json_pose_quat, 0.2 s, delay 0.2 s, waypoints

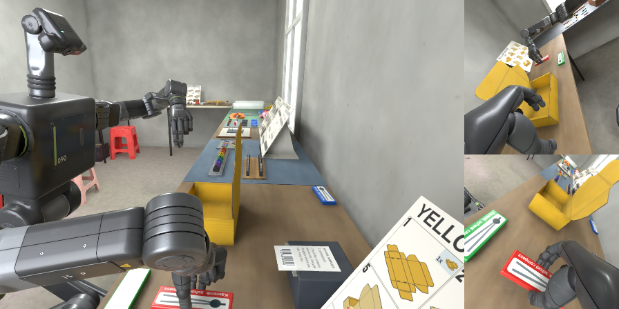R 537 -355 53, 0 0 -100, 6 100 0, 42, tips 15 15 124, 24 72 125, 6 72 125, -10 40 59, -21 40 53. L 369 191 194, 6 -16 -99, -34 93 -17, 60, tips 15 -9 124, 23 -84 126, 6 -84 125, -10 -40 66, -21 -39 59. Base. Camera 631 -732 421, -7 96 -28, 100 7 0
{"right": {"position": [0.537, -0.355, 0.053], "rotation": [0.000, 0.032, 0.999, 0.001], "gripper": 0.042, "thumb": [0.015, 0.015, 0.124], "index": [0.024, 0.072, 0.125], "middle": [0.006, 0.072, 0.125], "ring": [-0.010, 0.040, 0.059], "little": [-0.021, 0.040, 0.053]}, "left": {"position": [0.369, 0.191, 0.194], "rotation": [0.016, -0.174, 0.981, -0.083], "gripper": 0.060, "thumb": [0.015, -0.009, 0.124], "index": [0.023, -0.084, 0.126], "middle": [0.006, -0.084, 0.125], "ring": [-0.010, -0.040, 0.066], "little": [-0.021, -0.039, 0.059]}, "base": [0.000, 0.000, 0.000]}

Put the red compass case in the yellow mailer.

{"right": {"position": [0.517, -0.301, 0.114], "rotation": [0.000, 0.153, 0.988, 0.000], "gripper": 0.028, "thumb": [0.017, 0.039, 0.120], "index": [0.023, 0.059, 0.123], "middle": [0.006, 0.060, 0.121], "ring": [-0.010, 0.042, 0.057], "little": [-0.021, 0.041, 0.052]}, "left": {"position": [0.369, 0.192, 0.194], "rotation": [0.019, -0.170, 0.981, -0.086], "little": [-0.022, -0.040, 0.059]}}
